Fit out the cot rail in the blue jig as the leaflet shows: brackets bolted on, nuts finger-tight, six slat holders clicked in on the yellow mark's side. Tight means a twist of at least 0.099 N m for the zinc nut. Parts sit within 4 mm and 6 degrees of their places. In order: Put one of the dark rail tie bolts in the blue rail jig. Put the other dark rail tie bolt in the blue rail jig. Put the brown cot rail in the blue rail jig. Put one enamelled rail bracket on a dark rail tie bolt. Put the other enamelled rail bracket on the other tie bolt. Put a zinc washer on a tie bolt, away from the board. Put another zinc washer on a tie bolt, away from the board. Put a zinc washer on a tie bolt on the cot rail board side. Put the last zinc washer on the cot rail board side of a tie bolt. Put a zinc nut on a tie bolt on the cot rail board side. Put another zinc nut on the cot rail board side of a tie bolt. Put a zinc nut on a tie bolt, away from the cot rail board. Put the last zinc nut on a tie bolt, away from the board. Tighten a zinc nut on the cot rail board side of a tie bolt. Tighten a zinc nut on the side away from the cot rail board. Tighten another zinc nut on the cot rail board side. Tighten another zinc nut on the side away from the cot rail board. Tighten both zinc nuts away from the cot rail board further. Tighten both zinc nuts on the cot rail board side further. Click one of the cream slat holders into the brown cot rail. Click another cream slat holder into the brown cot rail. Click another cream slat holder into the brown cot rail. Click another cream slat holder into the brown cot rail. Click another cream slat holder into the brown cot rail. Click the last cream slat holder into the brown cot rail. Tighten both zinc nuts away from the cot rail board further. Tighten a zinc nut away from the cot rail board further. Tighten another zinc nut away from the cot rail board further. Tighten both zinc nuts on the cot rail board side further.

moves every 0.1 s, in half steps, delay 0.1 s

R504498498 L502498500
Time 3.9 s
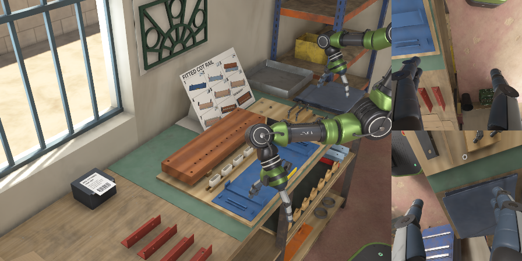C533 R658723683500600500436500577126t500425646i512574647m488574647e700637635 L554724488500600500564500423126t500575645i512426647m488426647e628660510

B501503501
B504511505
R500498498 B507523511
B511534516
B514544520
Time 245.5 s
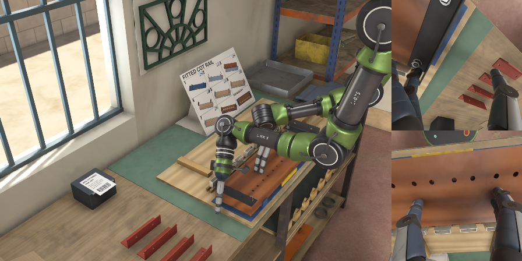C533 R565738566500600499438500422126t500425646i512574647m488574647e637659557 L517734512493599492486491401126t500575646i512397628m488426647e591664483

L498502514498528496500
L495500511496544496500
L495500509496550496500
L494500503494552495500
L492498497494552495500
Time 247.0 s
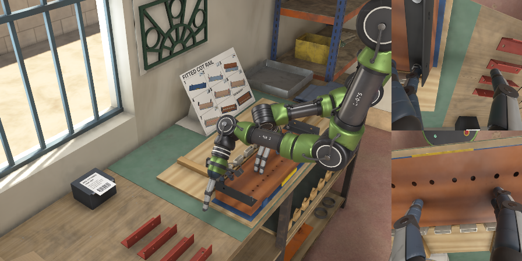C533 R565738566500600499438500422126t500425645i512574647m488574646e637659557 L513733511494600492456490410126t500575646i512397628m488425646e592665481

Ri500497501 L523512507502448504500
hold
hold
hold
hold
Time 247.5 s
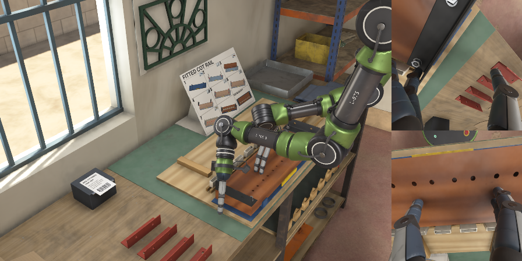C533 R565738566500600499438499422126t500425645i512574647m488574647e637659557 L517735512493599492490491401126t500575646i512397628m488426647e590664483

L508502503
L511504507500502500500
L507504511500516498500
L498502514498530498500
L495500511496542496500
L495500507496548496500
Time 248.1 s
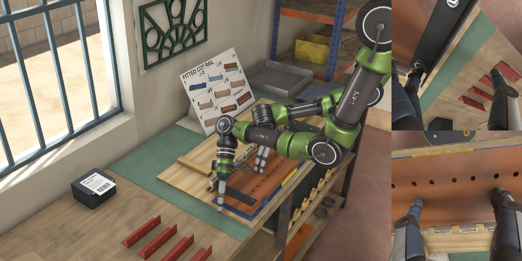C533 R565738566500600499438499422126t500425645i512574647m488574647e637659557 L517735514493599492484491402126t500575646i512397628m488427647e590664483

Rm500496501 L494498501496550496500
Rt500504502i500497500 L490498497496550496500
L483498494496550496500
Rt500504503 L475498493496550498500
L468500494496548498500
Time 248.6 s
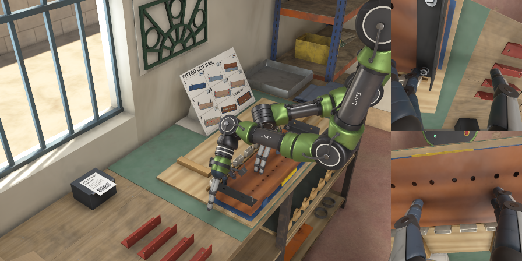C533 R565738566500600499438500422126t500425645i512574646m488574646e637659557 L515735515494600492451490413126t500575646i512397628m488422645e593665482

Rt500505502 L468498496496542498500
Ri500498502 L483492490498508500500
L504484484502468504500
R506512501500500500500m500496502 L520486482503436506500
L530492485503422508500
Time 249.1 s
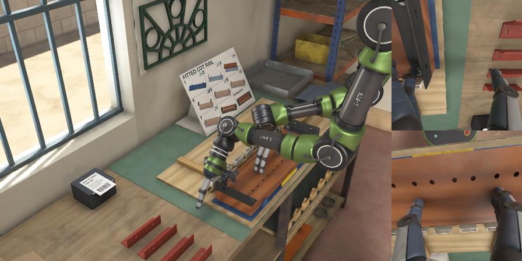C533 R565738566500600500438500422126t500425646i512574646m488574646e637659557 L510734513494600492437491423126t500575646i512397628m488421645e593665481

L533504496503420506500
Rt500504501 L534512506503426506500
L529514511502448504500
L523512511502474502500
L511506511498506498500
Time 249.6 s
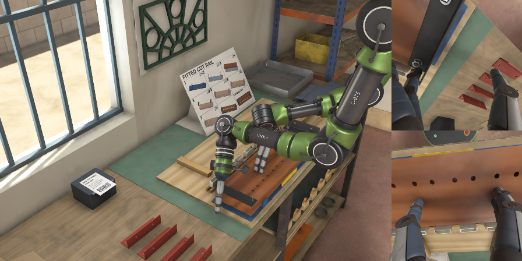C533 R565738566500600500438500422126t500425646i512574647m488574647e637659557 L516735512493599492486491401126t500575646i512397628m488426647e590664483

R504512498 L499502512498528496500
L495500511496542496500
Rt500504502 L493500507496548496500
Rt500504502 L492498501496550496500
L490498497496552496500
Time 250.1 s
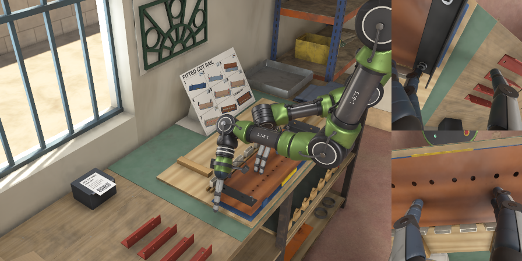C533 R565738566500600499438499421126t500425645i512574647m488574647e638659557 L516735515493599492471491405126t500575646i512397628m488424646e591664483

Rt500504502 L483498494496550496500
Ri500498501 L475500493496550498500
L468500494496548498500
Ri500498500 L468498496496542498500
L483490490498508500500
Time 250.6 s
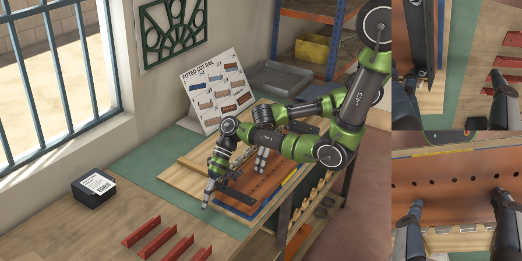C533 R565738566500600500438500422126t500425646i512574647m488574647e637659557 L512735514494600493439490421126t500575646i512397628m488420644e593665481

L502484482502468504500
L518484480503436506500
L530492485503424508500
L532504498503420506500
L534512506503426506500
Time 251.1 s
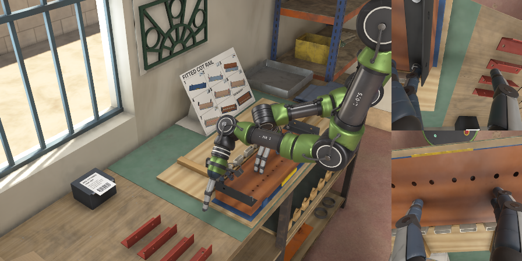C533 R565738566500600500438500422126t500425646i512574646m488574647e637659557 L512733511494600493456491410126t500575646i512397628m488425646e592665481

Rt500504501 L529514509502448502500
L523512511502476500500
L511506511498506498500
Ri500499501 L498502514498528498500
L493500511496542496500
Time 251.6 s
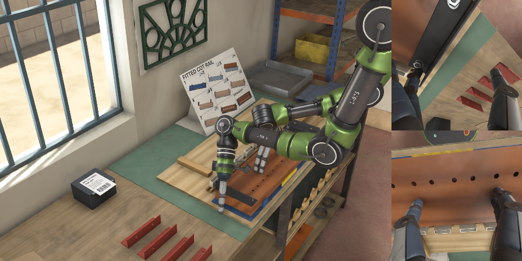C533 R565738566500600500438499422126t500425645i512574646m488574647e638659557 L517735513493599492488492401126t500575646i512397628m488427647e590664483

L493502507496548496500
Rt500504502 L492500501494550495500
L490500497494552495500
L483498494496552496500
L475498493496550498500
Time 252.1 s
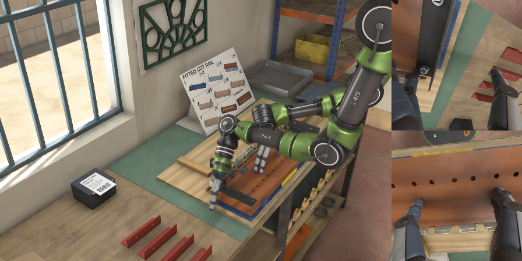C533 R565738566500600500438499422126t500425645i512574647m488574647e638659557 L515735515494599492458490410126t500575646i512397628m488423645e592665482

L468498494496548498500
Rt500504502 L466496496496544498500
L475486491498522500500
L487476487500496502500
L493472491502480504500
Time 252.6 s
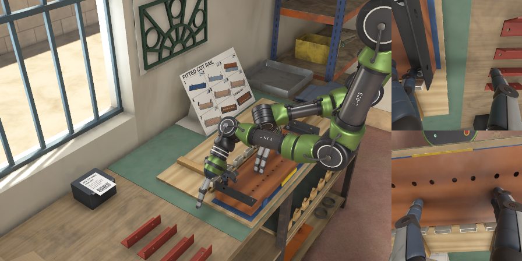C533 R565738566500600500438500422126t500425646i512574647m488574647e637659557 L510734514494600492432490428126t500575646i512397628m488418643e593665481

L493472505502476504500
L490474515502478502500
Rm500497501 L490478519500480502500
L492486513500486500500
L497492508
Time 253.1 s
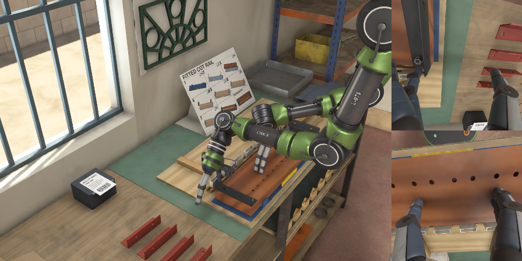C533 R565738566500600500438500422126t500425646i512574647m488574647e637659557 L508729514493599492443490418126t500575646i512397628m488426647e590664483

hold
hold
hold
L508502499500492502500
L515506496502480502500
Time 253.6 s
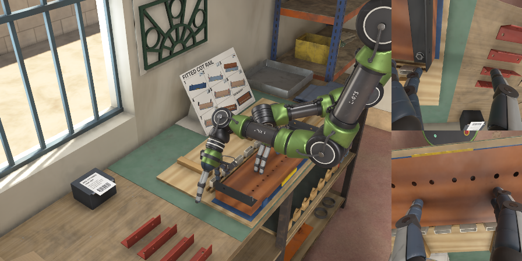C533 R565738566500600500438500422126t500425646i512574647m488574647e637659557 L507728515494599492446490416126t500575646i512397628m488426647e589664484

Rt500505501 L525510491502466502500
L532514487504456502500
L538516486504450504500
L540518488504450504500
Rt500504502 L533522490502458504500
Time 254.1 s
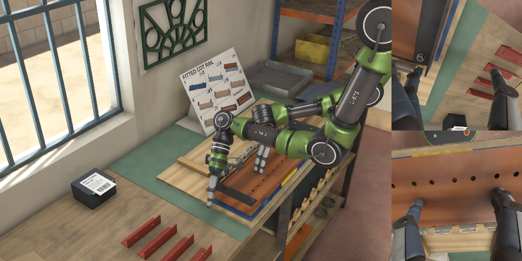C533 R565738566500600499438499422126t500425645i512574646m488574646e638659557 L513731513493599493471491405126t500575646i512397628m488426647e590664483

L525528493500468502500
Ri500498501 L521524496500480500500
L518516504500494500500
Rt500504502m500496502 L509506509500512498500
L499502512498530496500
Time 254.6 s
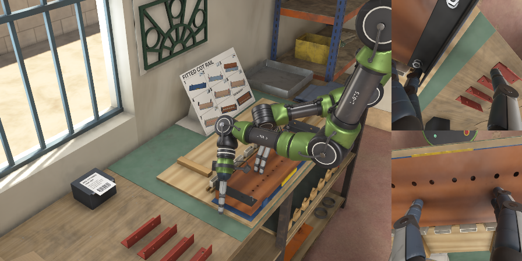C533 R565738566500600500438500422126t500425645i512574647m488574646e637659557 L517735513493599492489491401126t500575646i512397628m488426647e590664483

L495500511496542496500
L493500507494548495500
L494500501494550495500
L490500497496552496500
L483498494496550496500
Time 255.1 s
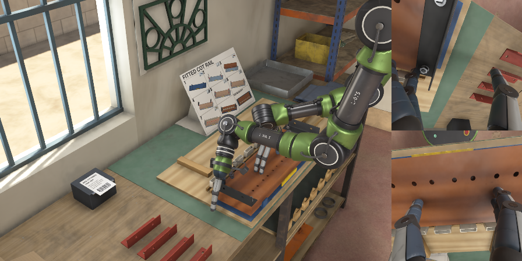C533 R565738566500600500438500422126t500425645i512574647m488574647e638659557 L516735515494599492461490409126t500575646i512397628m488423645e592665483

L475498493496550498500
L468498496496548498500
L466498496496542498500
Rt500504502 L483490492500508500500
L502484482502468504500
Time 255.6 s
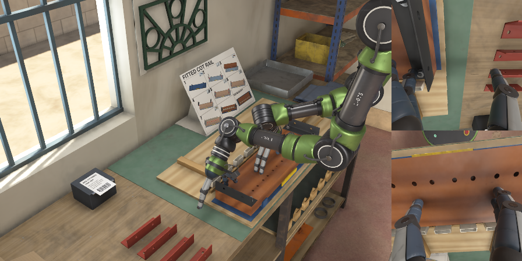C533 R565738566500600500438500422126t500425646i512574647m488574647e637659557 L510735514494600492432490427126t500575646i512397628m488418643e594665481

L518484480503436506500
L528492485503422508500
L532504498505420507500
Rm500497501 L534514506503424506500
L531514510502448504500
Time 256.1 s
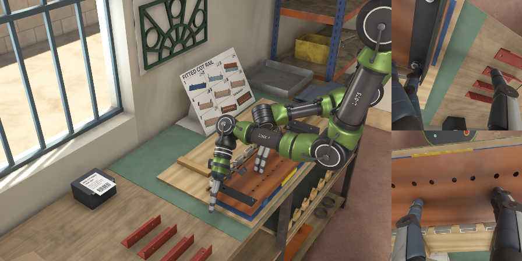C533 R565738566500600500438500422126t500425646i512574647m488574647e637659557 L515734511493599493472491404126t500575646i512397628m488426647e592665482

L523510511
L511506511498506498500
L498502514498528496500
L495502511497544494500
L495500509496550496500
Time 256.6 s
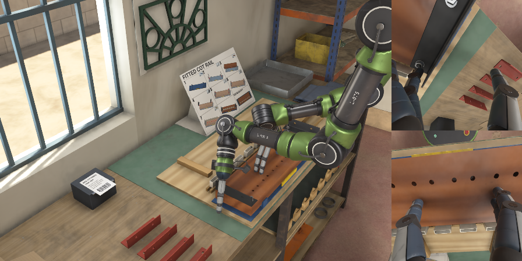C533 R565738566500600500438500421126t500425646i512574647m488574647e637659557 L517735514493599492481491402126t500575646i512397628m488428647e591664483

L494500501494552495500
Rm500497501 L492500497494552495500
Ri500499500 L483500494494550495500
Rt500505501 L475500493496550498500
L468500494496548498500
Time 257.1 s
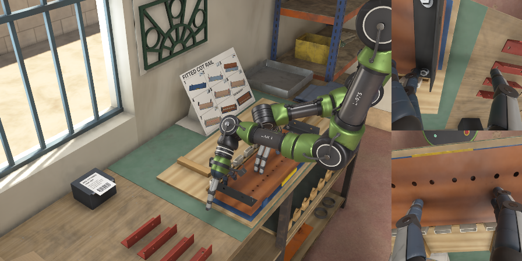C533 R565738566500600500438500422126t500425646i512574647m488574647e637659557 L514735514494599492448490415126t500575646i512397628m488422645e593665482

L468498496496542498500
L483490490498508500500
Rt500504502i500498501 L502484484502468504500
L518486480503436506500
L528492485505422509500
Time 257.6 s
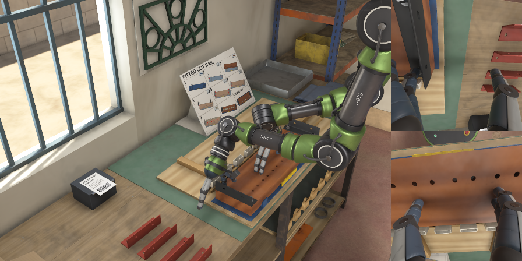C533 R565738566500600500438500422126t500425645i512574646m488574646e637659557 L511734512494600492441490420126t500575646i512397628m488423645e593665481

Rt500504502i500498501 L533504496505420507500
L534512506503426506500
Ri500498501m500496502 L529514509502448504500
L523510511500474502500
L511506511498506498500
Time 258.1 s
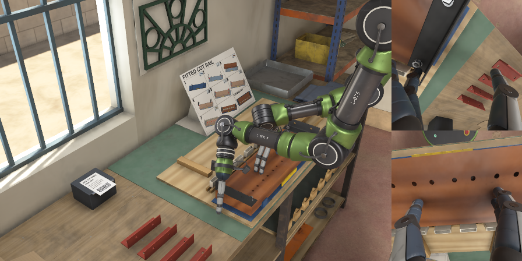C533 R565738566500600500438500422126t500425645i512574646m488574646e637659557 L517735512493599492487491401126t500575646i512397628m488426647e591664483

L498502514498528496500
L495500511497542494500
L495502509496548496500
L496502502494552495500
L490502497494552495500
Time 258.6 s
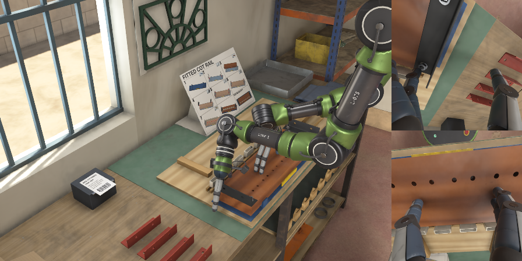C533 R565738566500600500438499421126t500425645i512574647m488574647e638659557 L516735515493600493468491406126t500575646i512397628m488423646e591665483

Rm500496501 L483500492494552495500
L475498493496550498500
L468498496496548498500
L466496498496544498500
L475488493498520500500
